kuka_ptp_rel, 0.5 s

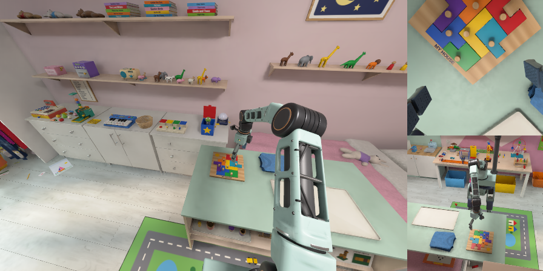R joints 9 55 22 70 -21 59 -47, 648 35 184, 0 0 -100, 89 -46 0, 138. Torso joints 442. Base. Camera 5 150 811, 78 14 -61, 17 -98 0

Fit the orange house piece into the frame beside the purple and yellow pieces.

END
